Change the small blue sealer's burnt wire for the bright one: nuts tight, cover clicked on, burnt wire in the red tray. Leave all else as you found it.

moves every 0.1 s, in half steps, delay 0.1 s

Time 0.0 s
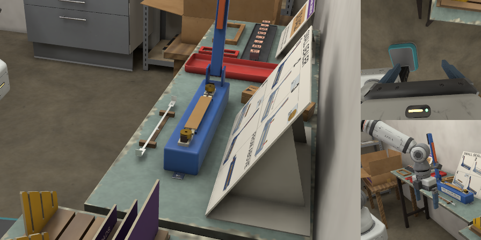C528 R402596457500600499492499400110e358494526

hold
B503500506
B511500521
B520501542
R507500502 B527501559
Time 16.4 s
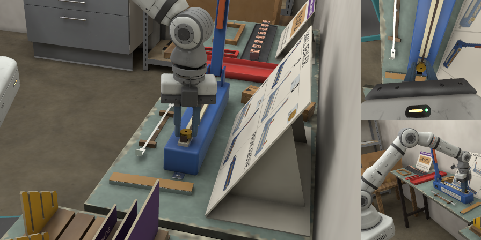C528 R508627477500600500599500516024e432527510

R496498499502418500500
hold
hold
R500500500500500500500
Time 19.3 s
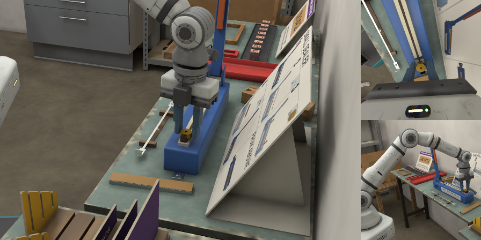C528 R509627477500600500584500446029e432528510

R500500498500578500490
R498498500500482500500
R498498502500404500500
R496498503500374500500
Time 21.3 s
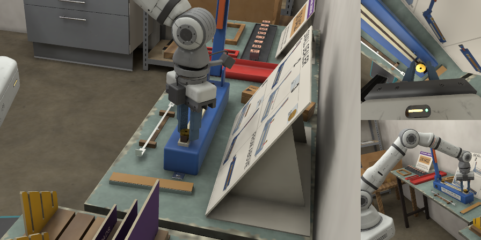C528 R509627477500600500567500425026e433528510

R494498503500370500500
R494498501502370498500
R494498499502368498500
R494498499502370500500
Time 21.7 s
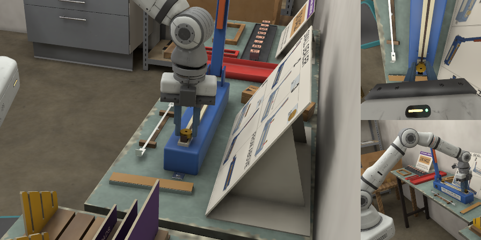C528 R508627478500600500599500516024e432527510

R496498499500396500500
R498498498500444500500
hold
hold
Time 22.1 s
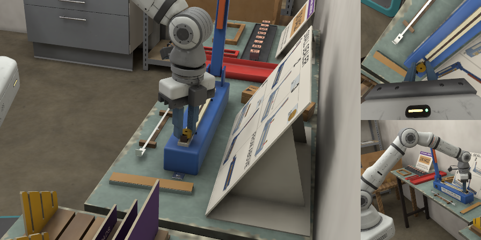C528 R508627477500600500581500559024e432527510

hold
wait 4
R502496500500550500510
R504496501500598500505
R504498501498628500500
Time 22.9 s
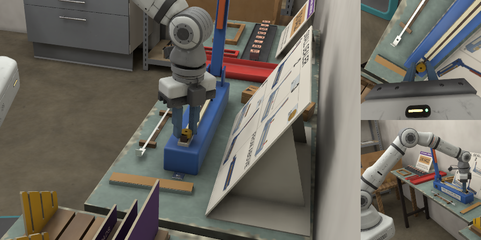C528 R508627477500600500591500541031e432527510

R504500501498630500500
R506500499498630500500
R506500497500630500500
R504502497500630502500
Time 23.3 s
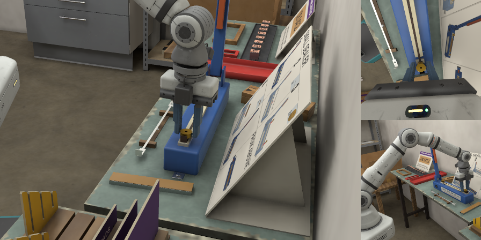C528 R509627477500600500590500456029e432527510

R502500498500614502490
R500500498500532500500
R498498502500440498500
R496498503500382498500
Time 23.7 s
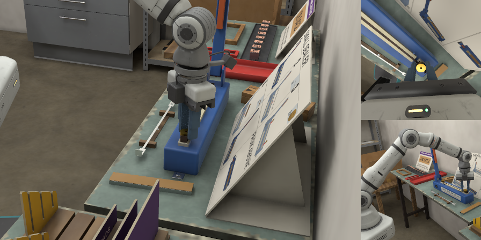C528 R509627477500600500559500419025e433528510

R494498503500370500500
R494498501500370500500
R494498501502370500500
R494498499502368500500
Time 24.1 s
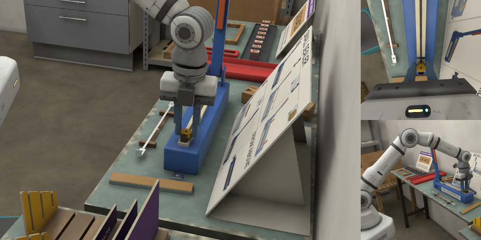C528 R508627478500600500600500505024e432527510

R496498499500386500510
R498498498500468498505
R502498500500562500500
R504500501500618500500
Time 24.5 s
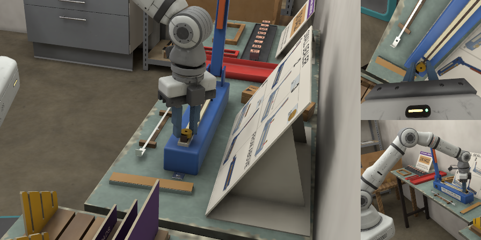C528 R508627477500600500595500531033e432527510

R506500501498630502500
R506500499498630500500
R504500497500630500500
R504500497500630500500
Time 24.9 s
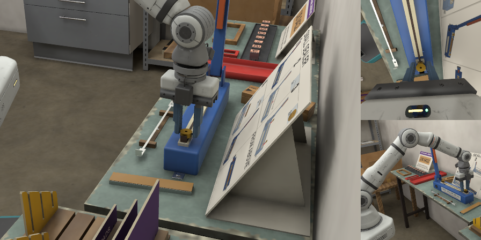C528 R509627477500600500589500455029e432528510

R504500497500614502490
R502500500500532500500
R496500503500440500500
R494498503500382498500
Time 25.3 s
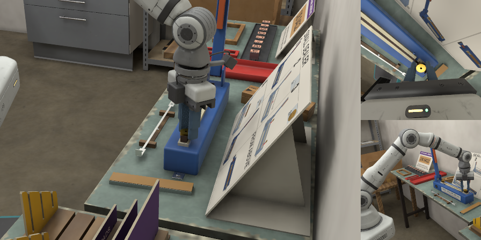C528 R509627477500600500558500419025e433528510

R494498501500370500500
R494498501500368500500
R494498499500368500500
R493498497502370500500
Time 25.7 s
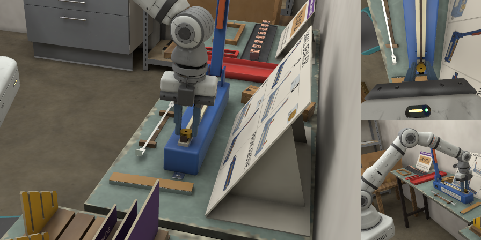C528 R508627478500600500600500494024e432527510

R495498497502386500510
R500498498500468500505
R502498500498560500500
R504500501498618500500
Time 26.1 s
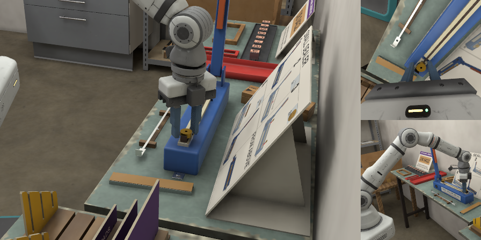C528 R508627477500600500591500541033e432527510

R506500501500630500500
R506500499500630500500
R504500499500630500500
R504500497498632502500
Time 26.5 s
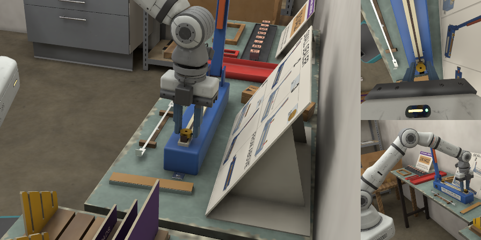C528 R509627477500600500590500456029e432528510

R504500497500616502490
R502500498500532500500
R496498501500438498500
R494498503500382498500
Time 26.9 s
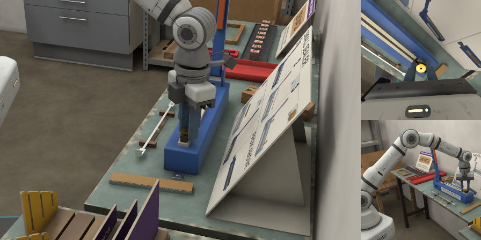C528 R510627477500600500558500419025e433528510

R494498501500368500500
R494498501500366500500
R494498499500368500500
R493498497500370500500
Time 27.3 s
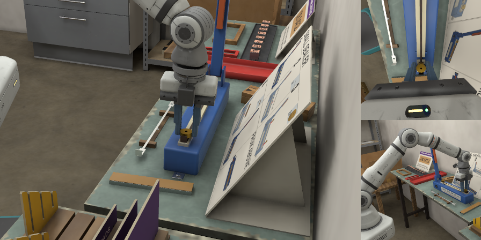C528 R508627478500600500600500505025e432527510

R495498497500378498500
R497498496500418498500
hold
R500498498500494500500
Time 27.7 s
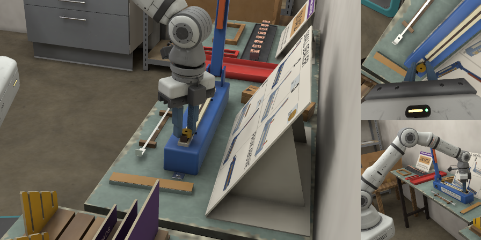C528 R508627477500600500581500559025e432527510

hold
hold
R502498500500550500510
R504498501500600500505
R506498499500630500500
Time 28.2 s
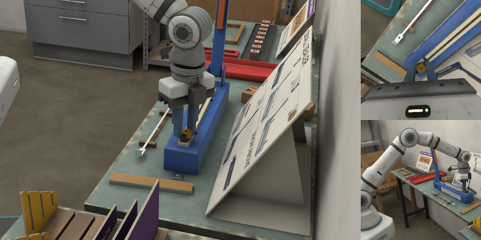C528 R508627478500600500590500543025e432527510

R506498499498632500500
R506500499500632502500
R504500499500630502500
R503500495500632500500
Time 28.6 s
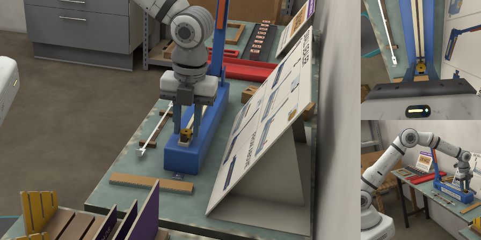C528 R509627477500600500594500466030e432527510

R501500496498614500490
R500498500500532500500
R498500502500438500500
R497500505500382500500
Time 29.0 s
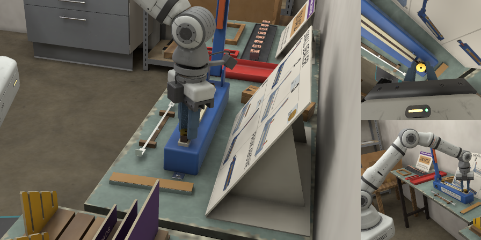C528 R509627477500600500558500419024e432528510

R497500505500370500500
R494500503502370500500
R494500501502370500500
R494500501502370500500
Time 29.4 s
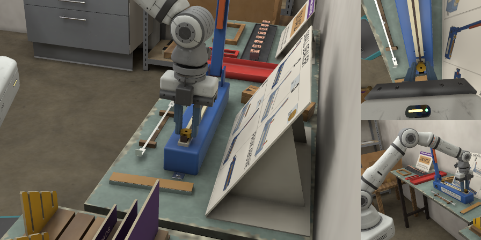C528 R509627477500600500598500482024e432527510

R494500501500386500510
R498500500500468500505
R502500502500560500500
R504498501500618500500
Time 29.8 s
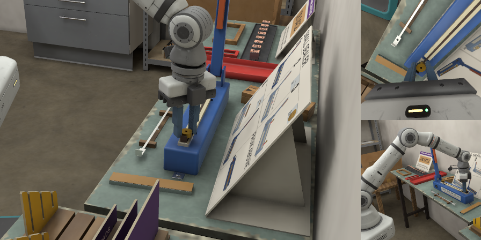C528 R508627477500600500588501547029e432527510

R504498501500630500500
R504498499500630500500
R506500497500630500500
R505500495500630500500
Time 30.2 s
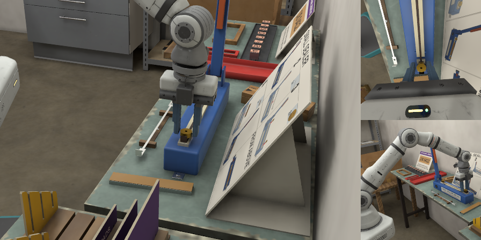C528 R509627478500600500594500466029e432527510

R503500495500614502490
R500500500500532500500
R498500502500440500500
R497498505500382500500
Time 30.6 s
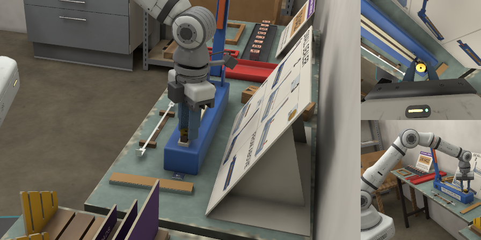C528 R509627477500600500559500419025e432528510

R494498503500370500500
R494498501500370498500
R494498501502370498500
R494498499502368500500
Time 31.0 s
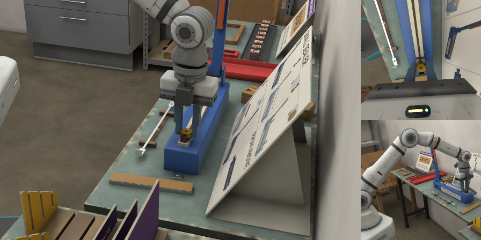C528 R509627477500600500598500482024e432527510

R496498499500386500510
R498498500500468500505
R502498502500560500500
R504500501500618500500
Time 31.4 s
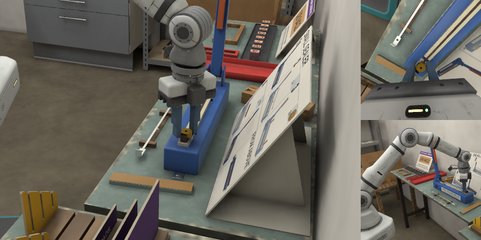C528 R508627477500600500588500547034e432527510

R506500499498630500500
R506500499498630502500
R504500497500630502500
R504500497500632500500
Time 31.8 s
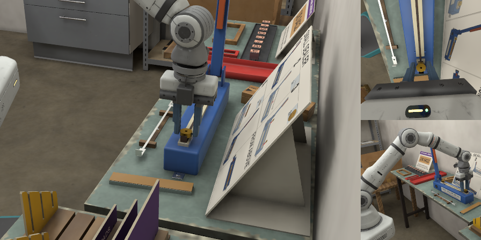C528 R509627477500600500594500466029e432527510

R501500496500614500490
R500498500500532500500
R498500502500438500500
R497498505500382500500
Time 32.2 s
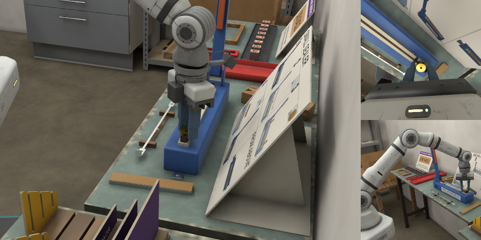C528 R509627477500600500553500415028e432528510

R494498503500370500500
R494498503500370498500
R494498501502370498500
R494498499502370500500
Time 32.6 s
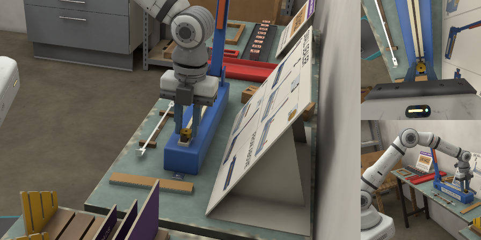C528 R509627477500600500598500482025e432527510

R494498499500378500500
R496498499500418500500
hold
R498498500500494500500
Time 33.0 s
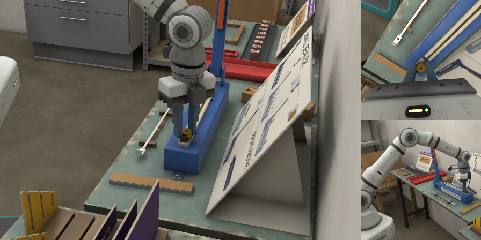C528 R508627477500600500581500558025e431527510

hold
hold
R500498502500550500510
R502500502500600500505
R504498501500628500500
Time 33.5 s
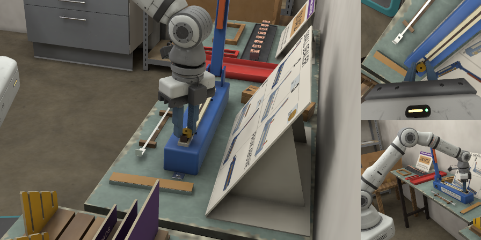C528 R508627477500600500586500551025e431527510

R506500501500630502500
R506500499500630502500
R506500497500630500500
R503500495498630500500
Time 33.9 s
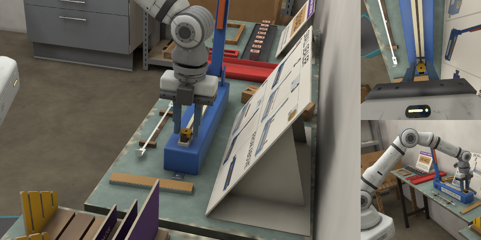C528 R509627477500600500594500466030e432528510

R502500498500614500490
R500500500500532502500
R498500502500440500500
R497500505500382500500
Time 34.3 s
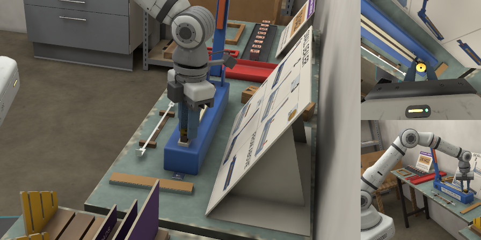C528 R509627477500600500553500415025e432528510

R497500505502370500500
R494500503502368500500
R494500501502370500500
R494500501502370498500
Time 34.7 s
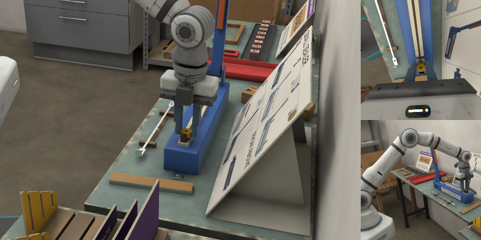C528 R509627477500600500598500483025e432527510

R494500499500386498510
R498500500500468500505
R502500502500560502500
R506498501500618500500
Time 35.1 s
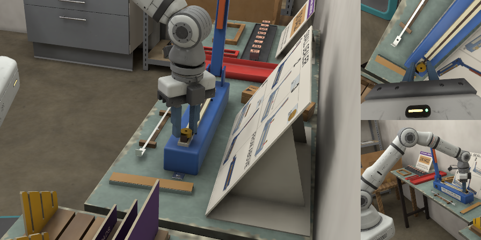C528 R508627477500600500591500541032e432527510

R506498499500630500500
R504498499500630500500
R504500497500630502500
R504500497498630502500
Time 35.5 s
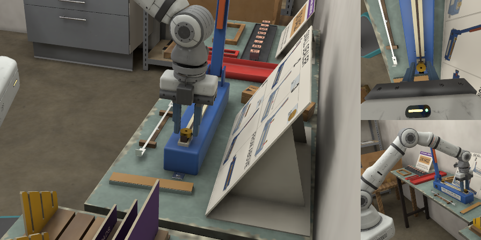C528 R509627477500600500590500456030e432527510

R503500495498614502490
R502500500500532500500
R498500502500440500500
R494498503500384498500
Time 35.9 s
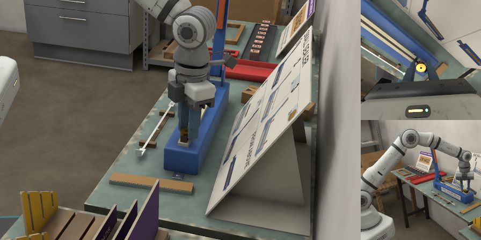C528 R509627477500600500553500415030e433528510

R494500503500370498500
R494500501502370500500
R494500501502370500500
R494500499500370500500
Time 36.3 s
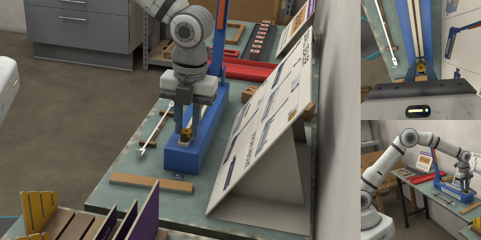C528 R509627477500600500598500483024e432527510

R496500499500386500505
R498500500500468500500
R502500502500560500500
R504500501500618500500
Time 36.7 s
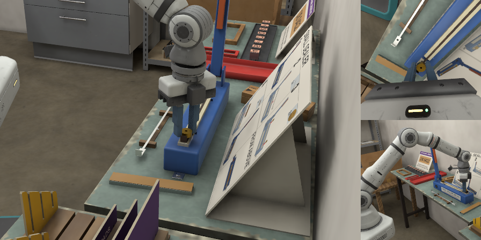C528 R508627477500600500591500540029e432527510

R506500499500630500500
R506500497500630500500
R506498497498630502500
R504498497500630502500
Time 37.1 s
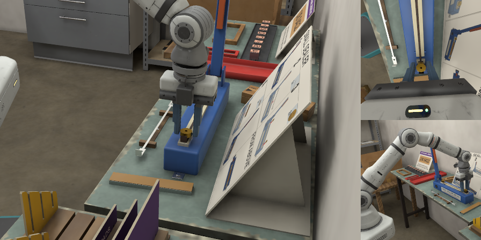C528 R509627477501600500590500456029e432528510

R502500498500614502490
R500500500500532500500
R498500502500440500500
R497500505500382498500
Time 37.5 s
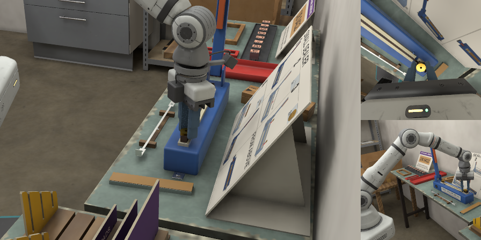C528 R509627477500600500553500415025e433528510

R496500503500370498500
R494500503500368500500
R494500501502370500500
R494500501502370500500
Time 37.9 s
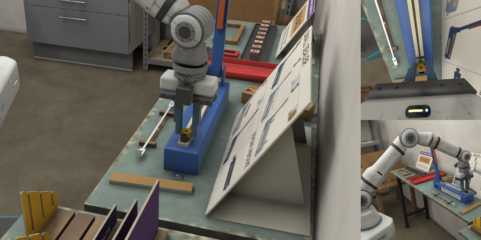C528 R509627477500600500598500482024e432527510

R494500499502378500500
R496500499500418500500
R498500500
R498500500500494500500
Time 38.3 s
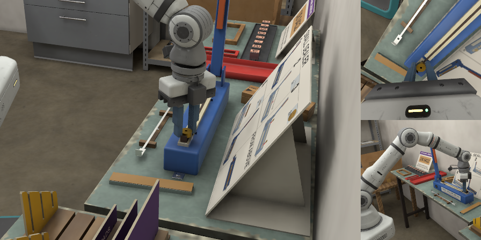C528 R508627477500600500582500557024e431527510

hold
hold
R500500502500550500510
R502500502500600500506
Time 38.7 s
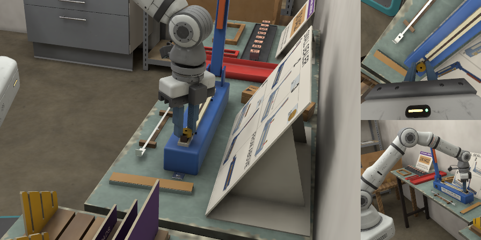C528 R508627477500600500581500558024e431527510

R504500501500628500500
R506498501500630500500
R506498499500630500500
R506500497500632502500
